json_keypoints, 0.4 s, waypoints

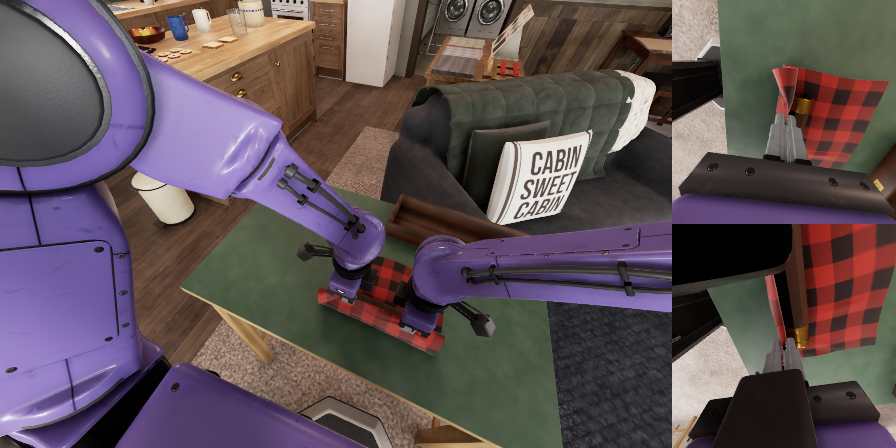R 346 -47 82, -1 1 -100, 100 -9 -1, 8. L 358 84 83, -1 -1 -100, 100 -9 -1, 3. Base. Camera 122 27 591, 62 23 -75, 35 -94 0
{"right": {"points": [346.5, -48.1, 202.0, 332.1, -46.2, 82.1, 359.5, -48.7, 82.0]}, "left": {"points": [359.2, 84.3, 202.9, 369.6, 82.7, 82.9, 347.2, 84.7, 83.0]}, "base": [0.0, 0.0, 0.000]}

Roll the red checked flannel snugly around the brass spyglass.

{"right": {"points": [405.6, -53.7, 163.9, 392.9, -52.3, 43.9, 417.4, -54.6, 43.8]}, "left": {"points": [419.3, 78.6, 163.3, 431.5, 77.1, 43.2, 406.1, 79.4, 43.3]}}
